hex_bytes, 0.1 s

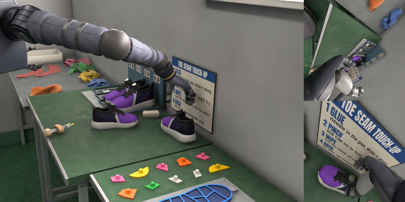R 112 502 1361, 0 100 0, 90 0 44, 76, tips 15 1 124, 21 92 125, 4 92 125, -12 93 121, -27 93 108. L -595 399 1781, 94 -33 9, -34 -94 6, 72, tips 15 -3 124, 21 -90 125, 4 -91 125, -13 -90 122, -27 -89 109. Base. Camera 1504, 0 34 94, 100 0 0

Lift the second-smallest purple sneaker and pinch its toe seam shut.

8018008728008008003558008008008008008008008008008008008008008008008008008008008008003F7800800800800800800800800800800800800800800800800800800
